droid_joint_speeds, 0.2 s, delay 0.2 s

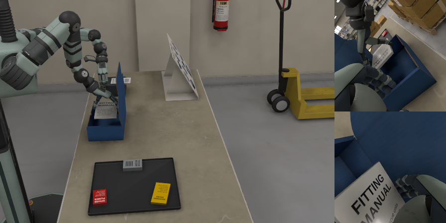R joints 129 -14 36 126 51 18 49, 425 -91 115, -1 -8 -100, 97 -25 2, 81, tips 12 -18 99, 18 95 100, 3 95 103, -10 95 100. L joints 78 50 100 99 60 -25 -132, 443 122 140, -2 -14 -99, 11 98 -14, 40, tips 13 -13 104, 18 -66 105, 4 -65 105, -11 -66 103. Torso joints 827. Base. Camera 223 -1633 975, 27 82 -50, 95 -32 -1

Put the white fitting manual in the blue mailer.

[-0.01, 0.00, 0.00, -0.02, 0.01, -0.01, -0.01, 0.00, 0.000, 0.000, 0.000, 0.000, 0.000, 0.000, 0.000, 0.000, 0.000, 0.000, 0.000, 0.000, 0.00, 0.00, -0.01, -0.02, 0.00, -0.01, -0.02, 0.50, 0.000, 0.000, 0.000, 0.000, 0.000, 0.000, 0.000, 0.000, 0.000, 0.000, 0.000, 0.000, 0.001, 0.000, 0.000, 0.00]
